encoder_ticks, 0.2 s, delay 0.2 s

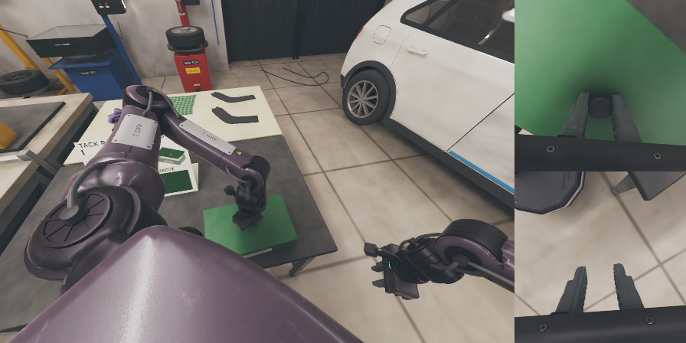R joints 95 49 -117 117 -68 -7 50, 390 -196 133, 0 0 -100, 96 28 0, 30. L joints 89 55 -119 130 -71 -21 65, 309 218 111, 2 7 -100, 99 -14 1, 25. Torso joints 816. Base. Head 36 50. Camera 118 44 722, 52 37 -77, 58 -81 0
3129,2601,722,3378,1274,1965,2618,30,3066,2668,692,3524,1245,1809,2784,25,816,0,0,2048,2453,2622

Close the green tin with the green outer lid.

3129,2600,722,3378,1274,1966,2618,30,3042,2715,684,3501,1307,1810,2696,0,816,0,0,2048,2452,2622
